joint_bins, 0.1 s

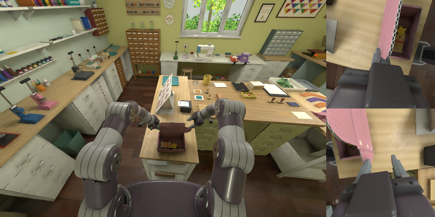R joints 15 46 18 76 43 47 -138, 555 -208 166, 16 47 -87, 99 -3 17, 60. L joints -7 31 40 72 51 36 -129, 522 27 158, 13 -48 -87, -99 2 -16, 7. Torso joints 852. Base. Camera 25 -1 851, 72 0 -70, 0 -100 0

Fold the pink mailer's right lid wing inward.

126 122 133 136 133 123 122 163 128 128 128 128 128 128 128 1 128 128 128 128
